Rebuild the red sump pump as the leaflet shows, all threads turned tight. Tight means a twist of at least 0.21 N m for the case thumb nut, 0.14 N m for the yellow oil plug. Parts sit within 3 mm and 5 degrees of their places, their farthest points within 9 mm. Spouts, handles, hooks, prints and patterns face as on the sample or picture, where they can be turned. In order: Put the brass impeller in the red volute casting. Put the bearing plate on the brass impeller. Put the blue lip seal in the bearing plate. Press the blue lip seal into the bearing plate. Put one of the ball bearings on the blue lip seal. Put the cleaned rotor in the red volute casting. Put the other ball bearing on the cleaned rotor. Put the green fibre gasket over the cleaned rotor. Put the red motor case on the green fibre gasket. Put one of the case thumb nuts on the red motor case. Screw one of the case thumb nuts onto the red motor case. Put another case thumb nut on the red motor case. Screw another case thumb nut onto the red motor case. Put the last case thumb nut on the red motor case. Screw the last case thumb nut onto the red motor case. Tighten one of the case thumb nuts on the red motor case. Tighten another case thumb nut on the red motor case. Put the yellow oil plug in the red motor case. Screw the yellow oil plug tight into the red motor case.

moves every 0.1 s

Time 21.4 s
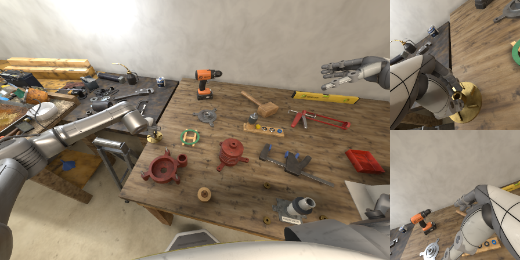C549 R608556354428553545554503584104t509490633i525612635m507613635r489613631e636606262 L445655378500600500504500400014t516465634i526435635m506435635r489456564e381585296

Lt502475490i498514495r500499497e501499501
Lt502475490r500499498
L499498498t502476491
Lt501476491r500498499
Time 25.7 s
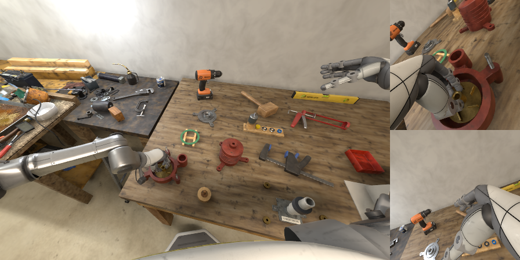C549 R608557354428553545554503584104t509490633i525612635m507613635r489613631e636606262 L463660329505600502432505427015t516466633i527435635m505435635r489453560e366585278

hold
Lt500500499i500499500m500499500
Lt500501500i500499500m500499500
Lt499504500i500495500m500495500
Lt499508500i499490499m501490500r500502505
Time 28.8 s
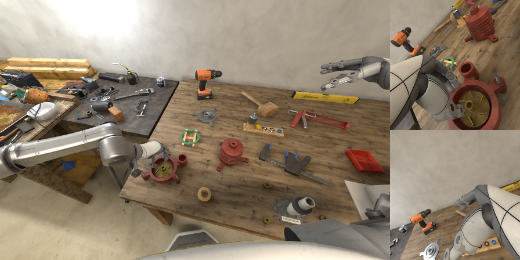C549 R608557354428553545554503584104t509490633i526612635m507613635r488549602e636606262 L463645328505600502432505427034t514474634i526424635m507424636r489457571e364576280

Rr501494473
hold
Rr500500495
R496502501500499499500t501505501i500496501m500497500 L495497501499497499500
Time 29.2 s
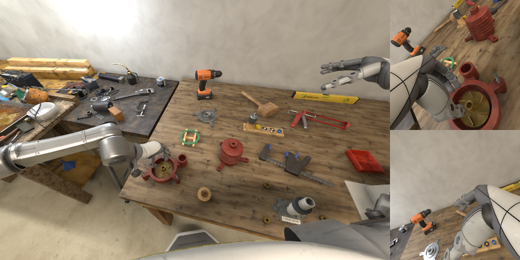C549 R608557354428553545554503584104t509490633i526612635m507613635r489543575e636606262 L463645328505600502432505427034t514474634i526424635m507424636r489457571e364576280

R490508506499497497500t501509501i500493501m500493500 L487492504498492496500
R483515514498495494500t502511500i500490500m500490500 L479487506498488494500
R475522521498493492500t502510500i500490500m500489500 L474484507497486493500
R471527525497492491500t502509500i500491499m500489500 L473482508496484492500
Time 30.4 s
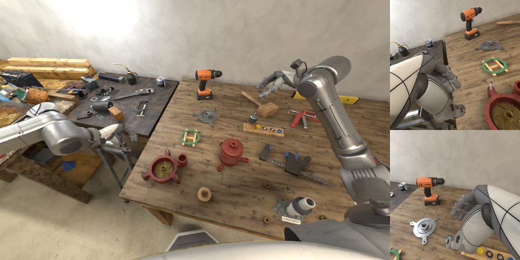C549 R575592384444582513522500598045t514521634i525583635m506583635r489543571e628603286 L433624340537593502494505400034t514474634i526424635m507424636r489457571e350560256

R468531528498491489500r500500501 L473483507500483491500
R468530527499491489500 L473482507500484492500
R468531527501491490500 L473483507501484492500
R468531527501492490500 L474483506502484491500
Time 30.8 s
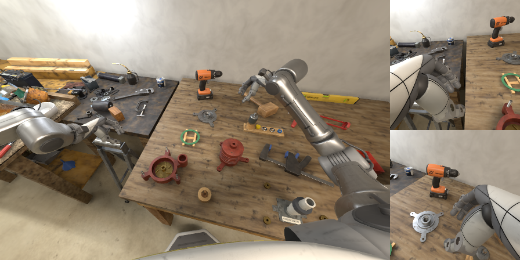C549 R562607397457590503507500600048t513518634i525583635m506583635r489543572e619602299 L421617344547587513520504402034t514474634i526424635m507424636r489457571e348554247

R468531527502492489500 L474482506502484491500
R468531526502491489500 L475483506502484492500
R468531526502491490500 L476484506502484492500
R468531527502491490500 L479485506501486493500
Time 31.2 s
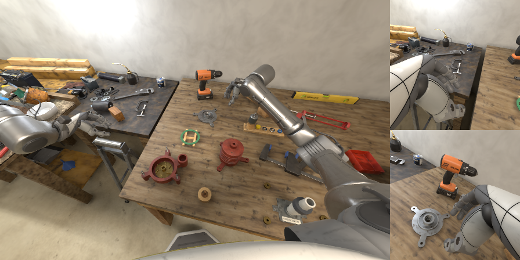C549 R548621409472596499494499600048t513518634i526583635m506583635r489543572e606602310 L410609348553580528543502410034t514474634i526424635m507424636r489457571e347549241

R468531527503491489500 L484489504501489495500
R468531527503491489500 L490492502501493497500
R468531526502491489500
R471528524502492490500
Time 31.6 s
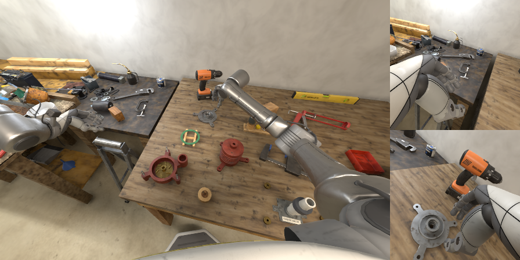C549 R535635421489599498479500598048t513518634i526583635m506583635r489543572e589600321 L405606350554577534553500415034t514474634i526424635m507424636r489457571e347547239

R475524520502493492500
R481518515502495494500
R487512510502497496500
R493507505502498498500
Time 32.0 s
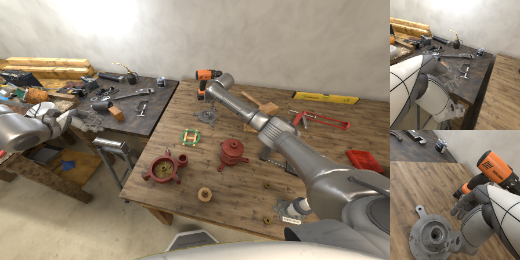C549 R527644429499600499471501596048t513518634i526583635m506583635r489543572e576597326 L406606349554577534553500415034t514474634i526424635m507424636r489457571e347547238

R498503501501499499500
hold
hold
hold
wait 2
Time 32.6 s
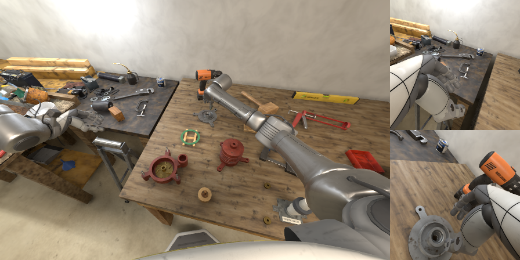C549 R526645429500600500470500595048t513518634i526583635m506583635r489543572e575597327 L406606349554577534553500415034t514474634i526424635m507424636r489457571e347547239

R502498498 L503498499
hold
hold
R501499498
hold
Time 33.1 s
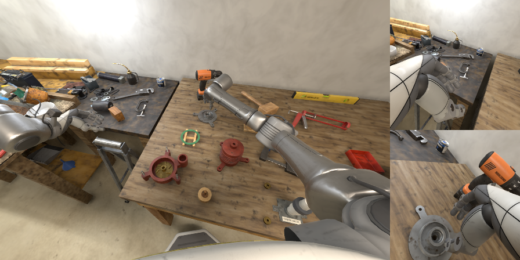C549 R526645429500600500470500595048t513518634i526583635m506583635r489543572e575597326 L406605350554577534553500415034t514474634i526424635m507424636r489457571e347548239

R501500498
R501507498
R501515498
R502523498
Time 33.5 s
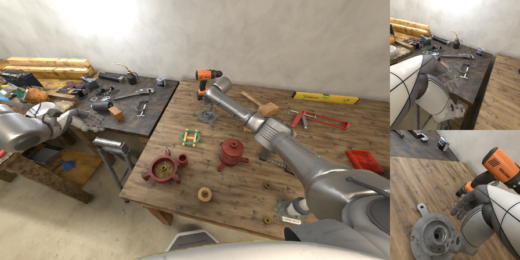C549 R526648429500600500470500595048t513518634i526583635m506583635r489543572e574598326 L406606350554577534553500415034t514474634i526424635m507424636r489457571e347548239

R502528498
R501528498
R501524498
R501517498
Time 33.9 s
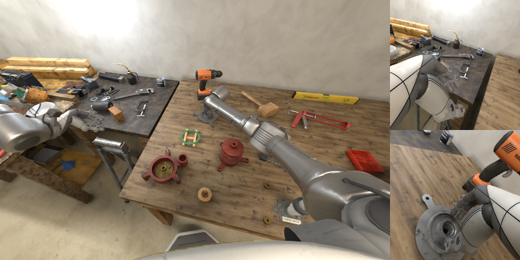C549 R526661429500600499470501595048t513518634i526583635m506583635r489543572e570601324 L406606350554577534553500415034t514474634i526424635m507424636r489457571e347547239

R502511498
R502505499
hold
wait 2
Rt500503500i500496500m500497500
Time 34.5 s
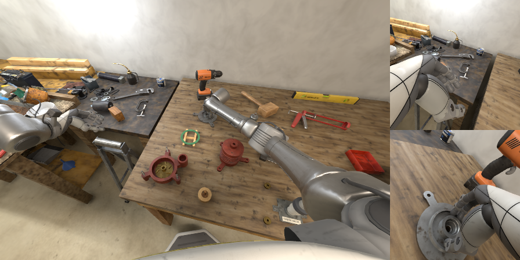C549 R526664429500600500470500595048t513518634i526583635m506583635r489543572e569602324 L406606350554577534553500415034t514474634i526424635m507424636r489457571e347548239

Rt501505500i500495500m500495500
Ri500495500
Rt500499500i500499500m501500500
R501499498t501515497i499492498m500493498r500500498
Rt503532491i498484496m500485495r500500497
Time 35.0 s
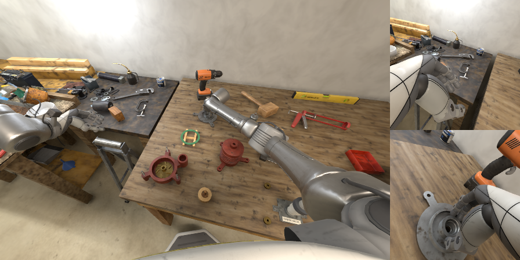C549 R526664429500600500470500595043t514521634i526580636m507580635r489543571e569602324 L406606350554577534553500415034t514474634i526424635m507424636r489457571e347548239

Rt505544484i498477494m499479492r500500497
Rt504542484r500500497
Rt504542484i497476493m499478492r500500497
Rt504537485m500480493r500500497
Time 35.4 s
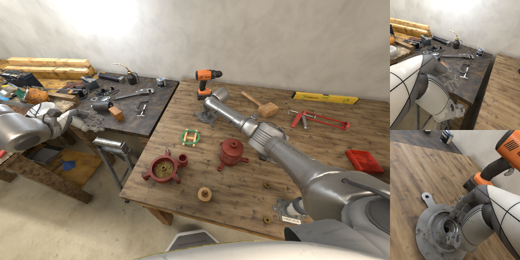C549 R526663429500600500470500595029t515530633i526574634m506577634r489543567e569602325 L406606350554577534553500415034t514474634i526424635m507424636r489457571e347548239

R501502498t504537484i497481494r500501497
R501498499t504537484r500501497
R502492499t504537484r500501497
R502485498t504537483r500501497
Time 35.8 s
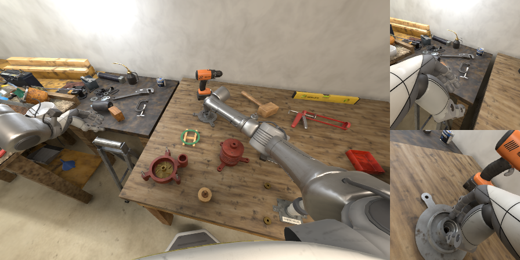C549 R526661428500600499470501596028t515530633i526573634m506576635r489544563e570602324 L406606350554577534553500415034t514474634i526424635m507424636r489457571e347548238

R501480498t504537483
R501480498t504537483r500501498
R501485498t504537484r500501499
Rt504537484r500502499
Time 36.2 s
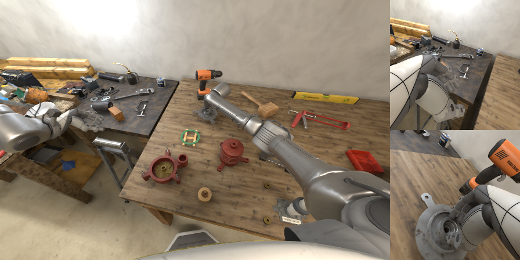C549 R526655429500600500470500595028t515530633i526573635m506576635r489546561e572601325 L406605349554577534553500415034t514474634i526424635m507424636r489457571e347547239

R501497499t504537484
Rt504537483
Rt504537483
R499493495t504537483
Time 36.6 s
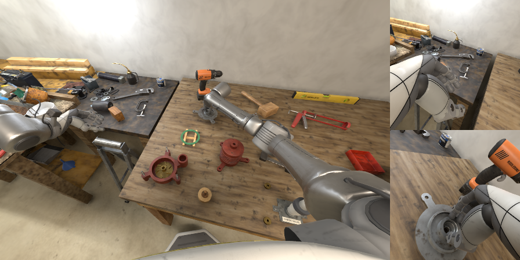C549 R526655428500600500470500595028t515530633i526573635m506576635r489547560e572601324 L406606349554577534553500415034t514474634i526424635m507424636r489457571e347547238

R496486489500498501500t504537484
R491478481500496501500t504537484e513500498
R486469473500495500500t504537483e516500497
R482463468500493500500t504537483e515499498
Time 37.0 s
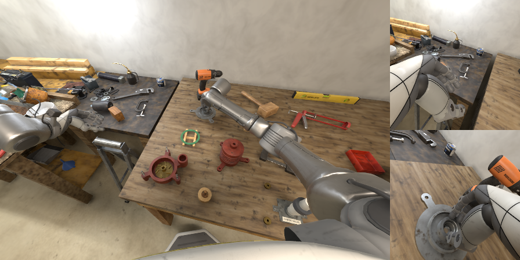C549 R521644420500600500465500594028t515530633i526573635m506576635r489547560e579601322 L406605349554577534553500415034t514474634i526424635m507424636r489457571e347547238

R481461466500493500500t504537483e512497499
R481460466499493500500t504537484e509495501
R480460466499493500500t504537484e506493502
R480463464499492500500t504537483
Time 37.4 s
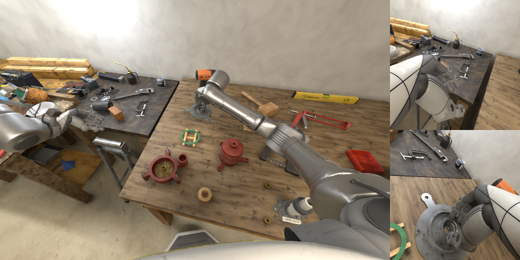C549 R512629405500600501455500589028t515530633i526573635m506576635r489547560e584601322 L406605350554577534553500415034t514474634i526424635m507424636r489457571e347547239

R478467461499492501500t504537483
R476476457499492501500t504537483
R475486455500492500500t504537484
R474493454500493500500t504537484
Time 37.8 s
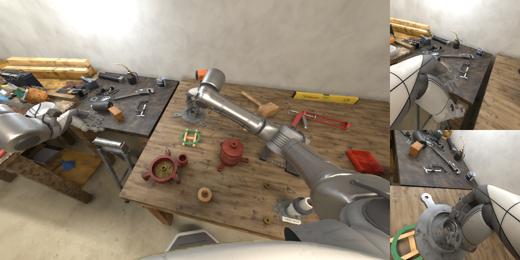C549 R502621390500600501446499584028t515530633i526573635m506576635r489547560e585602321 L406606350554577534553500415034t514474634i526424635m507424636r489457571e347547239

R473496453499493500500t504537483
R472498452499493500500t504537483
R473498452499492500500t504537483
R473501451499492500500t504537484
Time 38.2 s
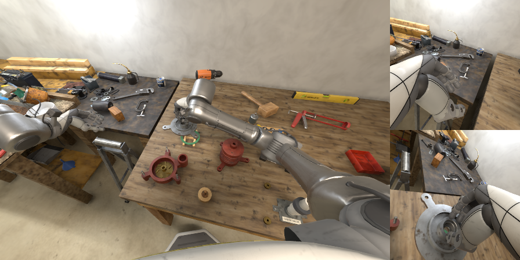C549 R490620370500600500437500578028t515530633i526573635m506576635r489547560e581607319 L406606350554577534553500415034t514474634i526424635m507424636r489457571e347548239

R473505453499493500500t504537484
R474510454499493501500t504537483
R475515456500492501500t504537483
R476520457500493500500t504537483
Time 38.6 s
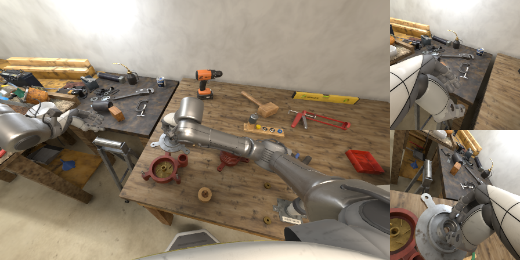C549 R476627348500600500428500570028t515530633i526573635m506576635r489547560e574613315 L406606350554577534553500415034t514474634i526424635m507424636r489457571e347548239

R477521458499493500500t504537484e486514489
R479520461499493500500t504537484e487513490
R482517466500494500500t504537484e488512490
R486512473500496501500t504537483e490509492
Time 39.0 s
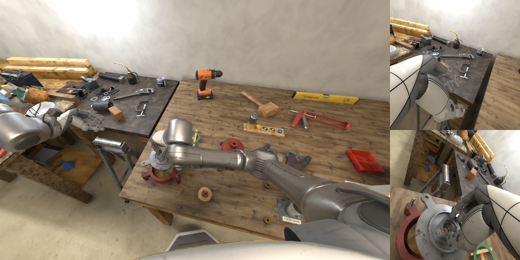C549 R467636333500600500422500563028t515530633i526573635m506576635r489547560e568620310 L406605350554577534553500415034t514474634i526424635m507424636r489457571e347548239

R490507481499497501500t504537483
R495503489t504537483
R499500496500499500500t504537484
R501499499t504537484
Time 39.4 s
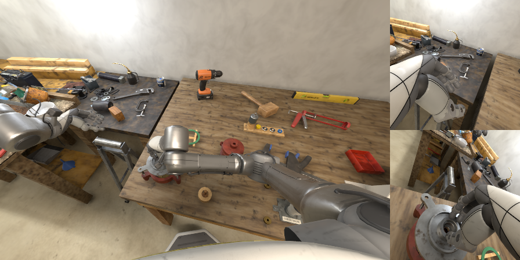C549 R465638329500600500421500561028t515530633i526573635m506576635r489547560e566621308 L406605350554577534553500415034t514474634i526424635m507424636r489457571e347548239

Rt504537483
Rt504537483
R502499499t504537483
R502503499t504537484
R501506499t504537484
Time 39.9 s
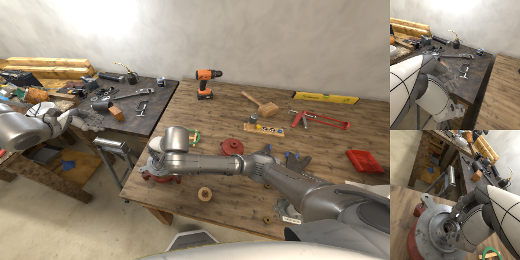C549 R465639329500600500421500561028t515530633i526573635m506576635r489547560e567622307 L406605350554577534553500415034t514474634i526424635m507424636r489457571e347548239

R501506499t504537483
R502504499500501500500t504537483
Rt504537483
Rt504537484
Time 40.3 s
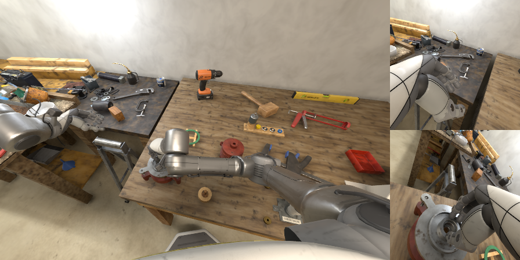C549 R465641329500600500421500562028t515530633i526573635m506576635r489547560e567623306 L406605350554577534553500415034t514474634i526424635m507424636r489457571e347548239

Rt504537484
Rt504537484
R501501499t504537483
R501508499t504537483
R501513499t504537484
R501515499t504537484
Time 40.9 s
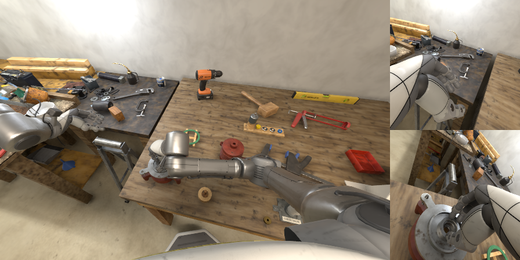C549 R465644329500600500421500562028t515530633i526573635m506576635r489547560e568624305 L406605350554577534553500415034t514474634i526424635m507424636r489457571e347548239

R501513499t504537484
R502508499t504537483
R502504499t504537483
Rt504537484
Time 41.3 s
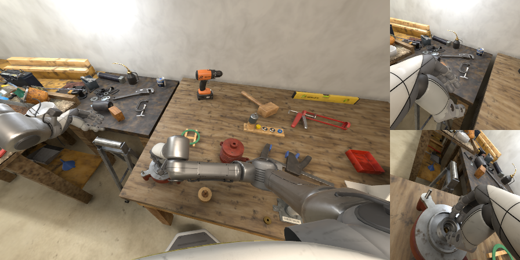C549 R465650329500600500421500562028t515530633i526573635m506576635r489547560e569626303 L406605350554577534553500415034t514474634i526424635m507424636r489457571e347548239

Rt504537483
Rt504537483
R501499499t504537483
R501501499t503533486i497484495m500483493r500499501
Rt501517495i498494499m500492497r500498504
Rt499496500i499506501m501503500r500497509
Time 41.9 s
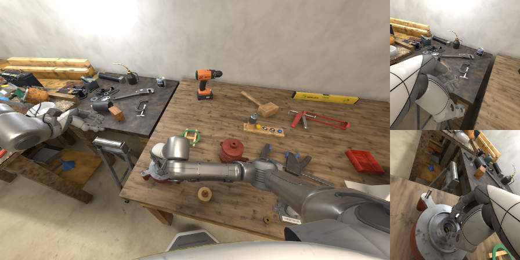C549 R465650329499600500421500562028t515530633i526573635m506576635r489546562e569626303 L406605350554577534553500415034t514474634i526424635m507424636r489457571e347548240

Rt498489501i500510501m501507501r500499508
Rt498487501i500512501m501508501r500499506
Rt498486501i500511500r500499503
Rt498490500i500503500m500502500r500499502
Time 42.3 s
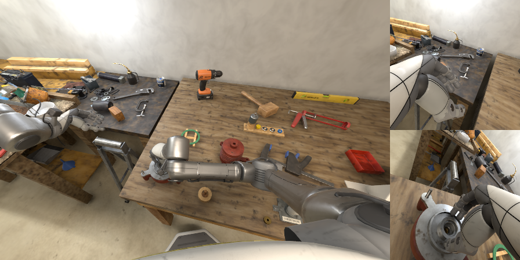C549 R465651329500600500421500562052t513517634i526585635m507584636r489544571e569626303 L406605350554577534553500415034t514474634i526424635m507424636r489457571e347548239

Rt500498500i500499500
R501494499t500502500
R501487499t501504500i500498500
R501480499
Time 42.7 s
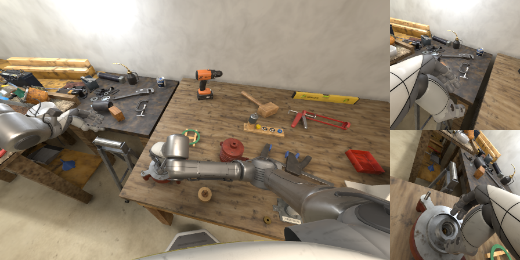C549 R465647329500600500421500562050t513517634i526583636m507584636r489544571e568625304 L406605350554577534553500415034t514474634i526424635m507424636r489457571e347548240

R501475499
R501475499
R501481499
R501488499
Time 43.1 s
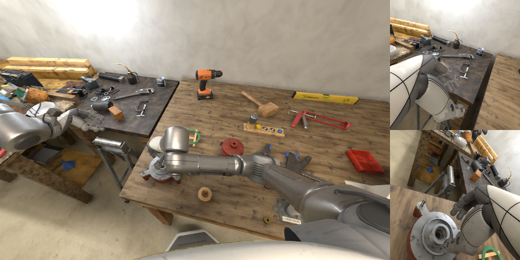C549 R465638329500600500421500562049t513518634i526583635m507584636r489544571e566622307 L406605350554577534553500415034t514474634i526424635m507424636r489457571e347548239

hold
R501498499
hold
hold
Re505489511
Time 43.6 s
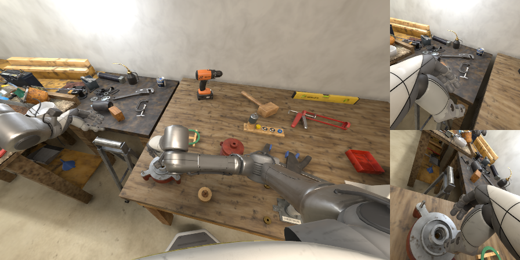C549 R465637329500600500421500562049t513518634i526583635m507584636r489544571e566622308 L406605350554577534553500415034t514474634i526424635m507424636r489457571e347548239

Re512473526
Re514462534
Re512458535
Re509455533
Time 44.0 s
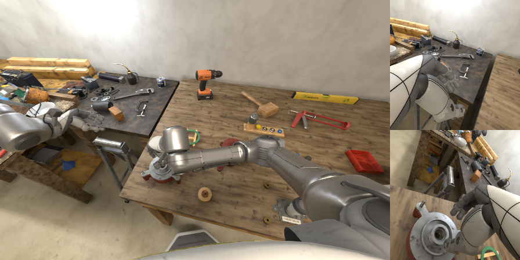C549 R465638329500600500421500562049t513518634i526583635m507584636r489544571e571608320 L406606350554577534553500415034t514474634i526424635m507424636r489457571e347548239

Re505453531
Re502452528
Re499453524
Re498468515
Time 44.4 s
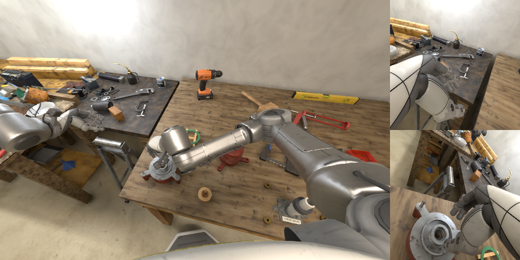C549 R465638329500600500421500562049t513518634i526583635m507584636r489544571e572587332 L406605350554577534553500415034t514474634i526424635m507424636r489457571e347548239

hold
hold
hold
Rt500499500i500502500m500499499
Rt499494501i498509501m499488495
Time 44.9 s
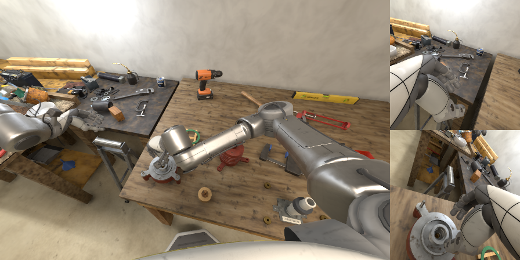C549 R465637329500600500421500562049t513518634i526583635m507584636r489544571e572584334 L406605350554577534553500415034t514474634i526424635m507424636r489457571e347548239

Rt497484501i495519501m498472478
Rt496476500i494524500m499466457
Rt497478498i493520497m501478457
Rm501492469
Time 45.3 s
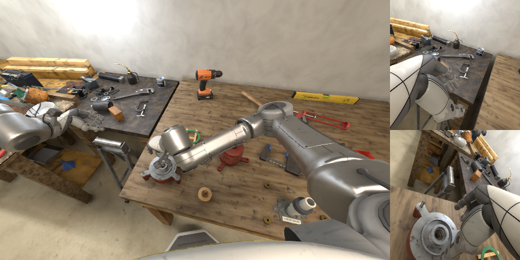C549 R465638329500600500421500562063t510499635i520606636m506551603r489544571e572584333 L406605350554577534553500415034t514474634i526424635m507424636r489457571e347548239

Ri497504499m501499487
Rm501499493
hold
Rm500499498
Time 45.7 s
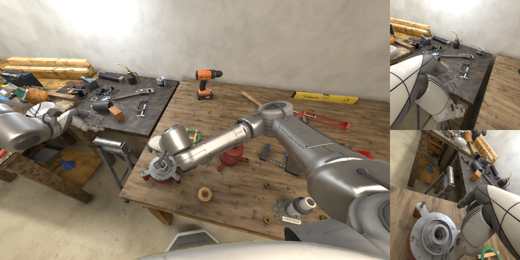C549 R465637329500600500421500562073t509490633i517612634m507548581r489544571e572584333 L406605350554577534553500415034t514474634i526424635m507424636r489457571e347548239

R504499500t501505501i500493501
R512497503500502500500t501509501i499490501
R523495507500505500500t502511501i500488501e520495499
R535493512500508500500t502511500i500490500e531492497 L502499499
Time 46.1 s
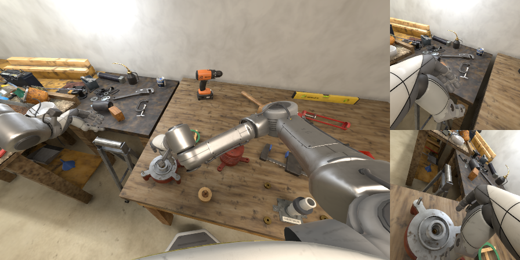C549 R468637330500600500423500563062t510497634i516604635m507547580r489544571e577583333 L406605350554577534553500415034t514474634i526424635m507424636r489457571e347548239

R544491515500510500500t502510498i500490497e539491494
R548490516500511500500t502510495i500489494e542489492
R549490516500511500500t503510492i500489491e542487490
R549490517500511500500t502510490i500490491e542487487
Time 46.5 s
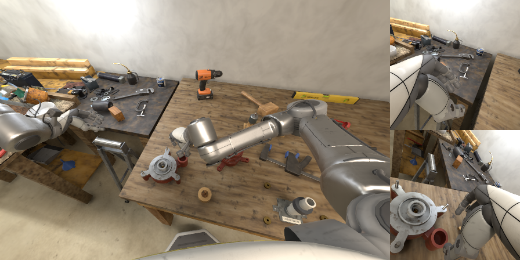C549 R489632338499600500435500576039t513512630i516587630m507547580r489544571e595579329 L406605350554577534553500415034t514474634i526424635m507424636r489457571e347548239

R549491517500511499500t502510493i500490494e541486485
R549492517500511499500t502509496i500497497e539485483
R549492517500511500500i500497499e538483481
R549494517500511500500t500501501i500498499e536481480
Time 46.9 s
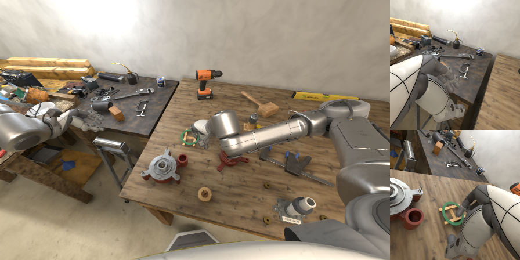C549 R511629345499600500448500586024t515523622i517580624m507547580r489544571e614572321 L406605350554577534553500415034t514474634i526424635m507424636r489457571e347548239

R549495517500511499500t499507502i502485495m500500498r500500498
R549496517500511499500t499495500i500498500m500501500r501500500
R550498518501511500500t500498499r500500501
R550499517501511500500t500499498m500500501r500500501
